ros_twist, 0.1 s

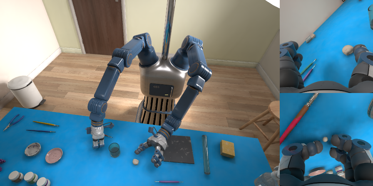R 723 -314 18, 37 -7 -93, 78 57 27, 13, tips 0 -18 107, 15 17 110, -15 17 110. L 773 -42 66, 84 -52 -14, -51 -69 -52, 108, tips 0 66 116, 15 -64 118, -15 -64 118. Camera 1108 -22 777, -72 -11 -68, -16 99 0

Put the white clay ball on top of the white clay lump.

right_twist: {linear: {x: -0.009, y: 0.005, z: -0.016}, angular: {x: 0.00, y: 0.00, z: 0.00}}
right_gripper: {position: 0.016}
right_thumb: {thumb_x: 0.000, thumb_y: -0.006, thumb_z: 0.013}
right_index: {index_x: 0.000, index_y: 0.000, index_z: 0.000}
right_middle: {middle_x: 0.000, middle_y: 0.000, middle_z: 0.000}
left_twist: {linear: {x: 0.000, y: 0.000, z: 0.000}, angular: {x: 0.00, y: 0.00, z: 0.00}}
left_gripper: {position: 0.108}
left_thumb: {thumb_x: 0.000, thumb_y: 0.000, thumb_z: 0.000}
left_index: {index_x: 0.000, index_y: 0.000, index_z: 0.000}
left_middle: {middle_x: 0.000, middle_y: 0.000, middle_z: 0.000}
